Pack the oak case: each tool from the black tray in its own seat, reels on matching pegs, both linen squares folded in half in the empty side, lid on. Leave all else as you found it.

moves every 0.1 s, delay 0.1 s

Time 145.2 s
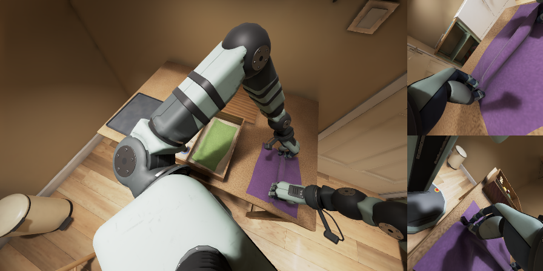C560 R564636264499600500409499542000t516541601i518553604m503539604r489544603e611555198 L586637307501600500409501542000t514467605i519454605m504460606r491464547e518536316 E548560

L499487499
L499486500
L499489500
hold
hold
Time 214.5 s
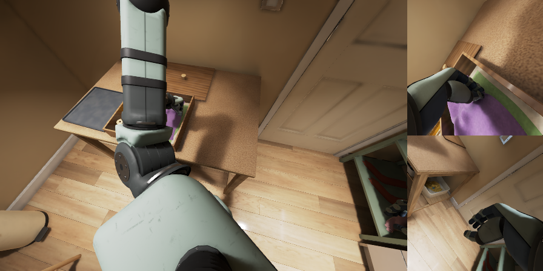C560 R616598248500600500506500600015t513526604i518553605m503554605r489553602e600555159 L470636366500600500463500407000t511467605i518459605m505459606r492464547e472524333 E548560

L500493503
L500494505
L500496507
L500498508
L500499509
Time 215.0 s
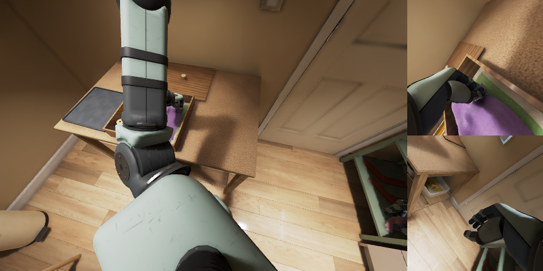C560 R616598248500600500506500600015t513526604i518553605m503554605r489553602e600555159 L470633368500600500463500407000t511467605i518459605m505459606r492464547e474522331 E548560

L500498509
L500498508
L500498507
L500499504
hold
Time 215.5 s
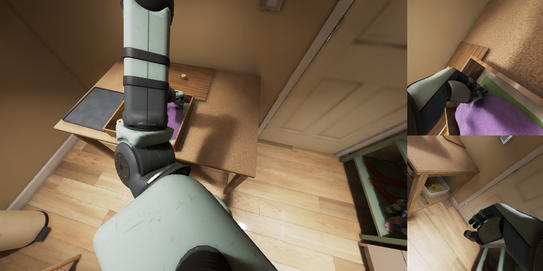C560 R616598248500600500506500600015t513526604i518553605m503554605r489553602e600555159 L470633373500600500463500407000t511467605i518459605m505459606r492464547e475522332 E548560

hold
hold
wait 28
L499502503
L499505505
L499508503
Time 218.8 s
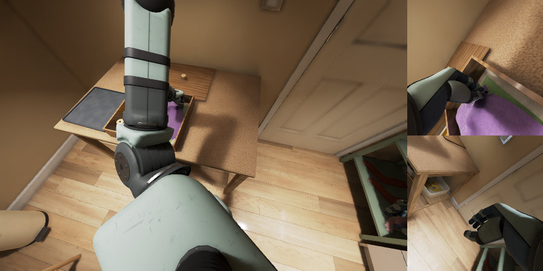C560 R616598248500600500506500600015t513526604i518553605m503554605r489553602e600555159 L470633374500600500463500407000t511467605i518459605m505459606r492464547e475523332 E548560

L499508499t503479491
L499505498t503486494i500504498m500504496r500501502
Lt502501498i502492500m500492498r500502505
Lt501511499i502485501m500485499r500501506
Lt500513500i500485501m500484500r500500506
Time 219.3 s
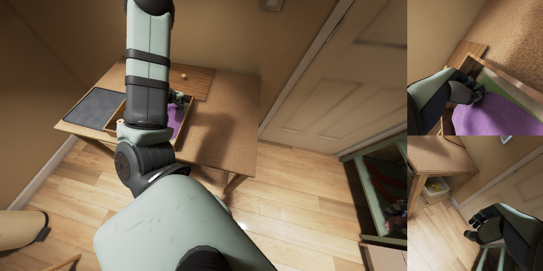C560 R616598248500600500506500600015t513526604i518553605m503554605r489553602e600555159 L470636374500600500463500407002t513468604i520453605m505453605r492466551e474525334 E548560

Li500488500r500500505
Li500495499m500495500r500501503
Lt500502500m500499500
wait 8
L499500500
hold
hold
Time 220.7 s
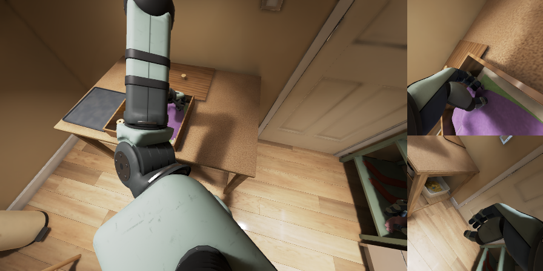C560 R616598248500600500506500600015t513526604i518553605m503554605r489553602e600555159 L470636374500600500463500407024t512479605i520442605m505443605r492466556e474525334 E548560

L499494500
L498488499m499498500
L498483498
L497481496
L494476495m500499500
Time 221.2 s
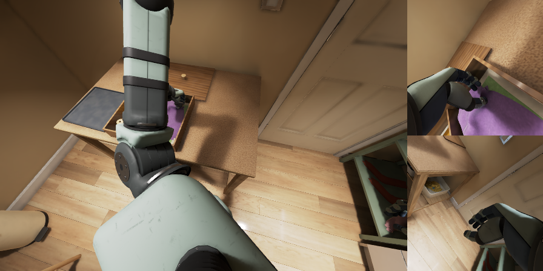C560 R616598248500600500506500600015t513526604i518553605m503553605r489553602e601555159 L470631374500600500463500407025t512479605i520442605m505441605r492466556e475522331 E548560

L491473495499501500500t500502500i500498500m501498500
L487473497499506500500t500503500i500497500
L485477498500511500500
L482481501500514500500
L481483502500515500500
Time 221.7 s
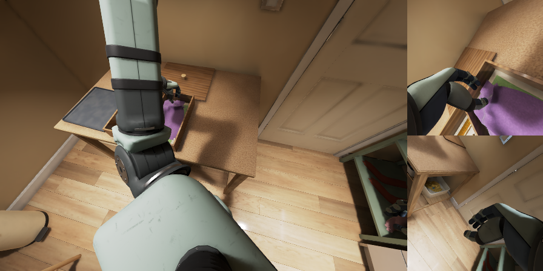C560 R616598248500600500506500600015t513526604i518553605m503554605r489553602e600555159 L464618373500600500453500412030t512482605i520439605m506439605r492466556e471514324 E548560

L483486502500514499500e486501502
L486489501500512499500e495505507
L492494501500507500500
L497498500
hold
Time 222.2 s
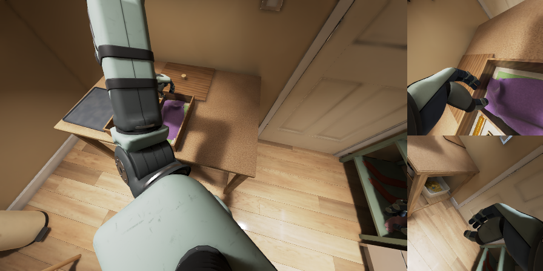C560 R616598248500600500506500600015t513526604i518553605m503554605r489553602e601555159 L458613373500600500436500423030t512482605i520439605m506439605r492466556e465515324 E548560

hold
hold
hold
hold
L502500511t500503500i500497500m500497500
L505500525t500507500i500493500m500493500
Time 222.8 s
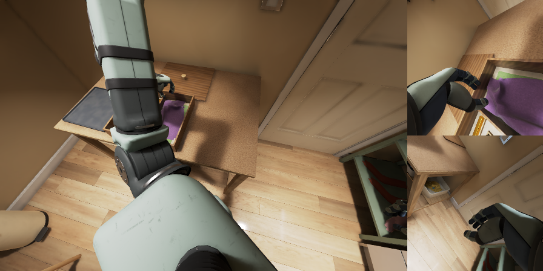C560 R616598248500600500506500600015t513526604i518553605m503554605r489553602e601555159 L458613374500600500437500423031t512482605i520439605m506439605r492466556e465515324 E548560

L507500540t500507500i500493500m500492500
L509500549m500495500
L510500554
L510500555
L511500555
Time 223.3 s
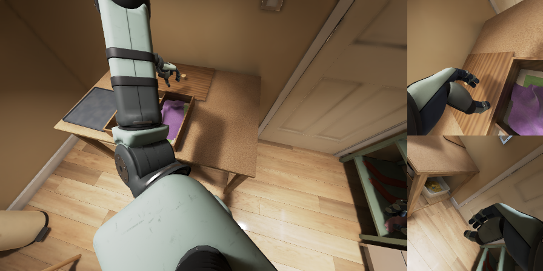C560 R616598248500600500506500600015t513526604i518553605m503554605r489553602e601555159 L462614397500600499437499423045t512489605i520432605m506432605r492466556e464522331 E548560

L511500555
L511501556
L512504553
L509509542
L506514530
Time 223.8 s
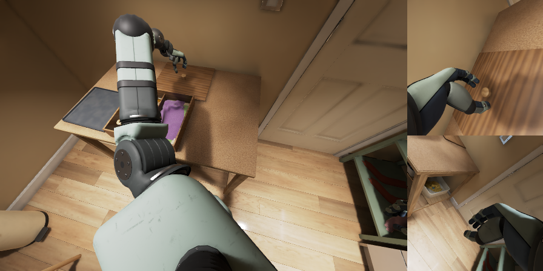C560 R616598248500600500506500600015t513526604i518553605m503553605r489553602e601555158 L469616427500600499437499422045t512489605i520432605m506432605r492466556e457547345 E548560

L503517517
L501517507
L500511501
hold
L501499499500500500500
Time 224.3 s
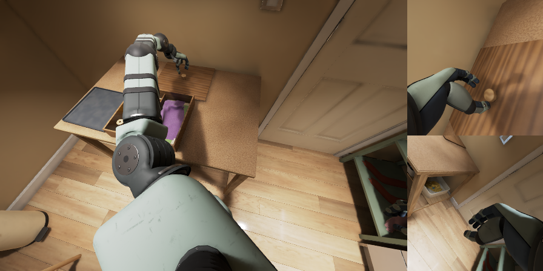C560 R616598248500600500506500600015t513526604i518553605m503554605r489553602e601555158 L469623433500600500437500422045t512489605i520432605m506432605r492466556e455558347 E548560

hold
hold
L499499498
hold
hold
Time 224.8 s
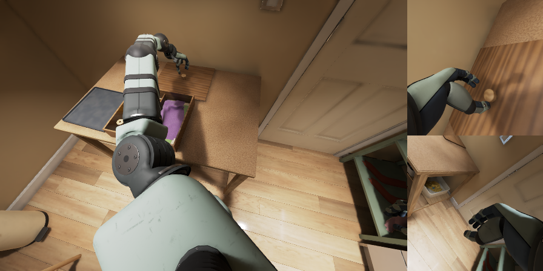C560 R616598248500600500506500600015t513526604i518553605m503554605r489553602e601555158 L469623433500600500437500422045t512489605i520432605m506432605r492466556e455559348 E548560

hold
hold
hold
L500498497
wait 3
L499505498
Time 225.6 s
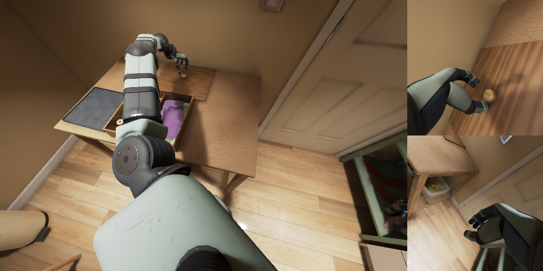C560 R616598248500600500506500600015t513526604i518553605m503554605r489553602e601555158 L469622432500600500437500422045t512489605i520432605m506432605r492466556e455558347 E548560

L499512497
L499515496
L499514497
L499513498
L499510499
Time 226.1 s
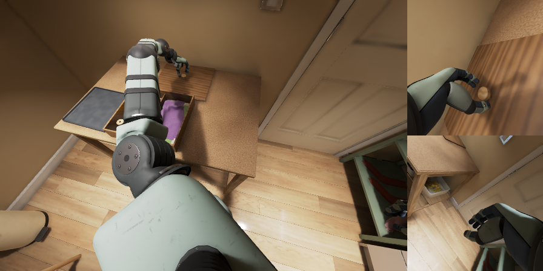C560 R616598248500600500506500600015t513526604i518553605m503553605r489553602e601555158 L469628432500600500437500422045t512489605i520432605m506432605r492466556e455560348 E548560

L500506499
hold
hold
Lt500497500i500502500m500502500
Lt500494500i500505500m500505500
hold
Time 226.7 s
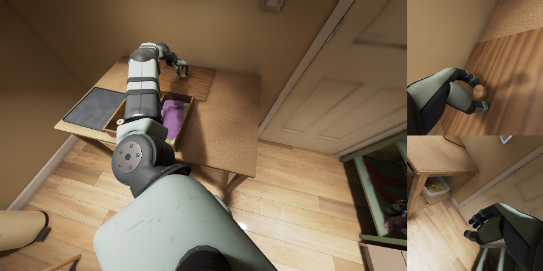C560 R616598248500600500506500600015t513526604i518553605m503554605r489553602e601555158 L469631432500600500437500422043t512488605i520433605m506433605r492466556e455563348 E548560

Lt500495500i500505500m500505500
Lt500496500i500504500m500505500
Lt500496500i500504500m500505500
L500499498t500496500i500504500m500505500
Lt500496500i500504501m500501500
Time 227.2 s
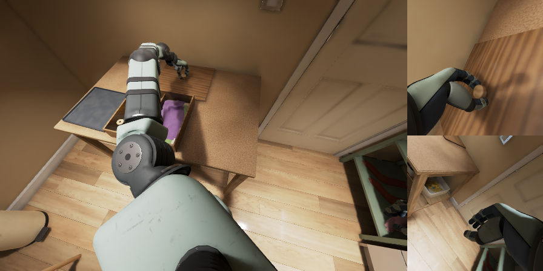C560 R616598248500600500506500600015t513526604i518553605m503554605r489553602e601555158 L469631432500600500437500422029t512481605i520440605m506440606r492466556e455563348 E548560

Lt500496500i500504501
Lt500495500i500499500m500499500
Lt500499499i500503499m500502499
Lt501492498i499507498m500506498r500500499
Lt502485495i498512497m499511496r500500497
Lt502479493i498513497m499512496
L499497498
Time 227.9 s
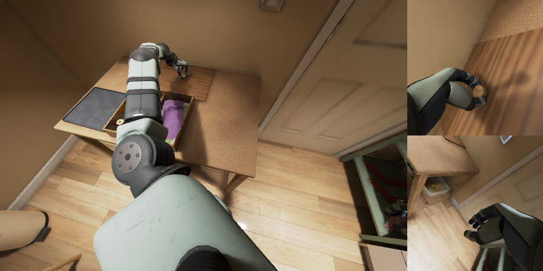C560 R616598248500600500506500600015t513526604i518553605m503553605r489553602e600555158 L469631432500600500437500422023t512477604i520443605m505441605r492466554e455562348 E548560

L499487498m500510497r500500498
L500475499r500500498
L501463499501501500500r500500498
L500455497r500500498
L500452496
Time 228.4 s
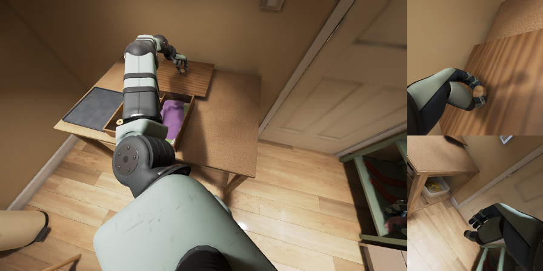C560 R616598248500600500506500600015t513526604i518553605m503554605r489553602e601555158 L469621432500600500437500423022t512477604i520443605m505442605r492466551e455557347 E548560

L498457492r500500498
L492471479e501460486
L487484465501500499500
L482492456r500499499
L482495455501500499500
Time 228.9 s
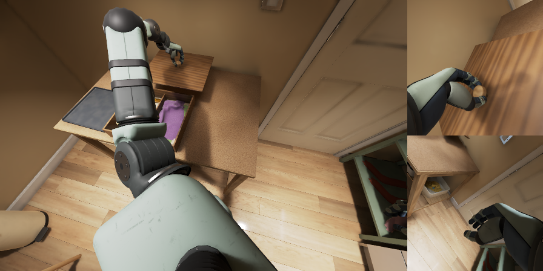C560 R616598248500600500506500600015t513526604i518553605m503554605r489553602e601555158 L465607422501600501436501423022t512477604i520443606m505442605r492466549e455538341 E548560

L483498455501500499500
L483499455501500499500
L483498456r500499499
L484498456500501499500
L484498457500501498500e505488490
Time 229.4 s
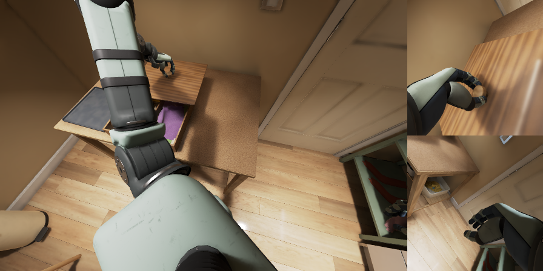C560 R616598248500600500506500600015t513526604i518553605m503554605r489553602e601555158 L456606399502600503436504423022t512477604i520443606m505442605r492465548e457522330 E548560

L483498456e506490492
L484499457501500499500e506493494
L484499456501501499500e504495495
L483498457501501499500e499496494
L483498457
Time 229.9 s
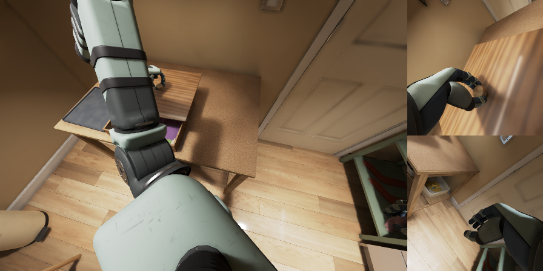C560 R616598248500600500506500600015t513526604i518553605m503554605r489553602e601555159 L448606377505600504436506424022t512477604i520443606m505442605r492464547e459517326 E548560

L485499459500500498500
L486500462
L490503472500501499500
L494505483
L497504492
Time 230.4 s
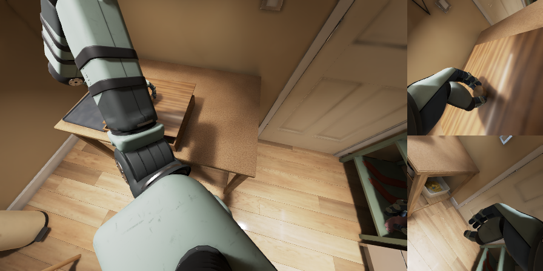C560 R616598248500600500506500600015t513526604i518553605m503554605r489553602e601555159 L441607359507600505435508424022t512477604i520443606m505442605r492464547e454514322 E548560

hold
hold
hold
hold
hold
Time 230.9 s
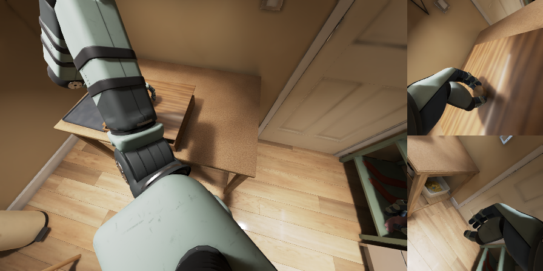C560 R616598248500600500506500600015t513526604i518553605m503553605r489553602e601554159 L441608358507600505435508424022t512477604i520443606m505442605r492464547e453515322 E548560

hold
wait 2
L499499499
L498502499501500500500
L497503498
L497503497
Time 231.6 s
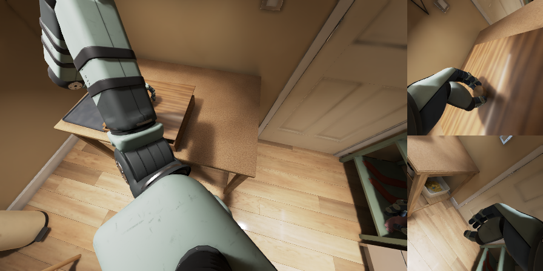C560 R616598248500600500506500600015t513526604i518553605m503554605r489553602e601554159 L440610358506600506435508424022t512477604i520443606m505442605r492464547e452515322 E548560

L497502497
L496502497
L496502497
L496503497
L497502497500501500500
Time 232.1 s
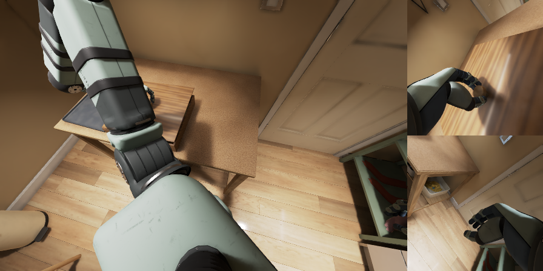C560 R616598248500600500506500600015t513526604i518553605m503554605r489553602e601554159 L439611357507600506435509424022t512477604i520443606m505442605r492464547e450516323 E548560

L496501497
L496501497
L496501497500500501500
L497502497499500502500
L497503498498500503500
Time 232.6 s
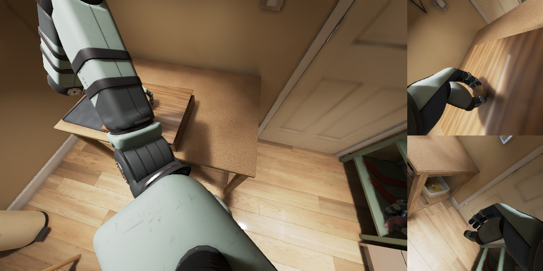C560 R616598248500600500506500600015t513526604i518553605m503554605r489553602e601554159 L437613356506600505434508425022t512476604i521443606m505441605r492464547e448518324 E548560

L498504499498499503500
L498505499498499503500
L499505499498500503500
L499504499t502482494i498513496m500511496r500499500
L499504500499500502500
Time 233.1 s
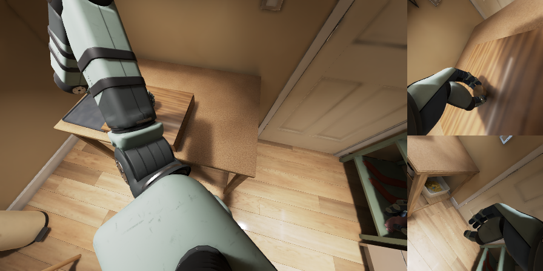C560 R616598248500600500506500600015t513526604i518553605m503554605r489553602e600555159 L437616356502600502434503425022t513476604i521442606m505441606r492464547e450518325 E548560

L499505500
L499504500
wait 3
L499499500500500500500
hold
hold
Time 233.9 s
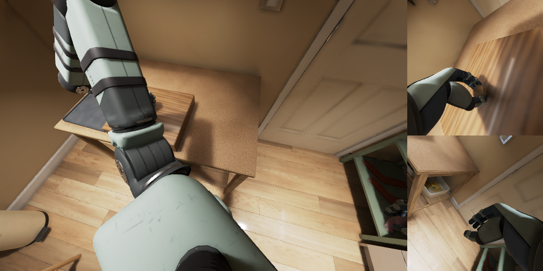C560 R616598248500600500506500600015t513526604i518553605m503553605r489553602e601555159 L438617357500600502434501425022t513477604i521443605m505441605r492464547e451519326 E548560

hold
L499499499
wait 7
Lt501485495i498510497m500508497
Lt500494499i499504499m500503499
Lt500501500i500499500m500499500
hold
Li500499500m500499500
Lt500501500i500499500m500499500
Lt500502500i500498500m500498500
Lt500508500i499494500m500494500r500501502
Lt500509500i499492500m500492500r500502505
L500500499i499494500m500495500r500502506
Lm500499500r500501505
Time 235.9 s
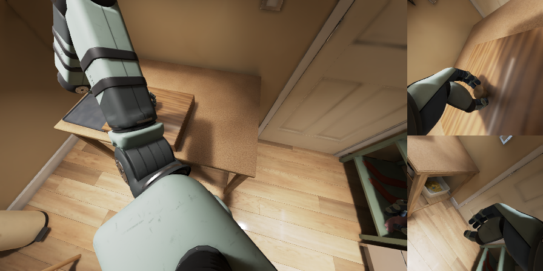C560 R616598248500600500506500600015t513526604i518553605m503554605r489553602e601555159 L438617357500600502434501425036t513484604i521436606m505434606r492465549e452519326 E548560

Lr500501504
L499499499
L499491499
L498480500500500501500
L493468506
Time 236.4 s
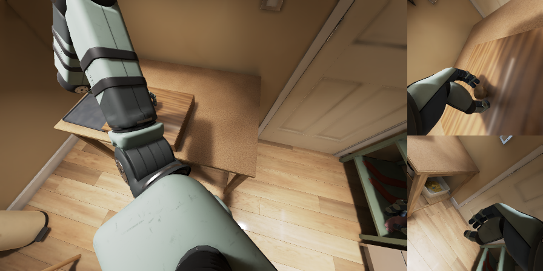C560 R616598248500600500506500600015t513526604i518553605m503554605r489553602e601554159 L438616357500600502434501425042t513488604i520433606m505433606r492466555e452518326 E548560

L487459513
L480458520
L475463525
L476472523
L483480517
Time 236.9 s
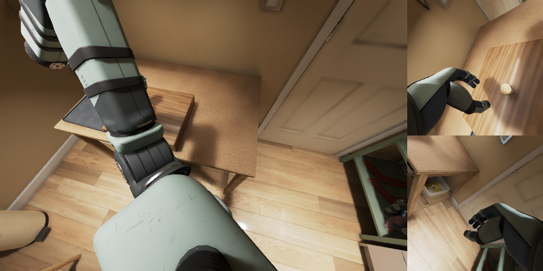C560 R616598248500600500506500600015t513526604i518553605m503554605r489553602e601555159 L430597365499600501434501425042t513488604i520433606m505433606r492466555e452512319 E548560

L491489509500499500500
hold
hold
hold
hold
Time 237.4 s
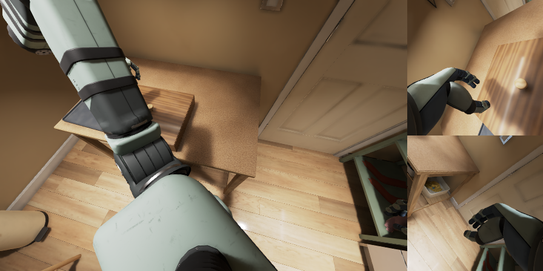C560 R616598248500600500506500600015t513526604i518553605m503553605r489553602e601554159 L426591370499600501435500424042t513488604i520433606m505433606r492466555e448513317 E548560

hold
hold
L499500499
hold
hold
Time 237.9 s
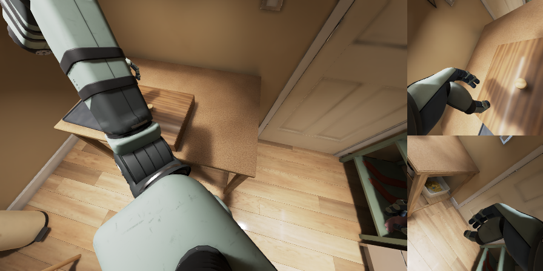C560 R616598248500600500506500600015t513526604i518553605m503553605r489553602e601554159 L426592370499600501435500424042t513488604i520433606m505433606r492466555e448513317 E548560

hold
L500500499
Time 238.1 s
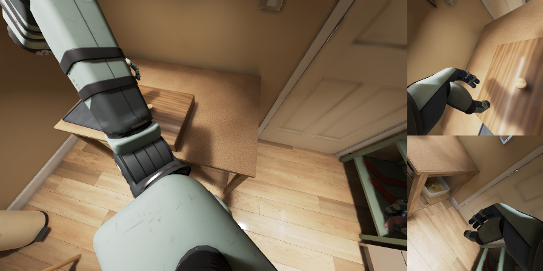C560 R616598248500600500506500600015t513526604i518553605m503554605r489553602e601554159 L426592370499600501435500424042t513488604i520433606m505433606r492466555e448513317 E548560

done
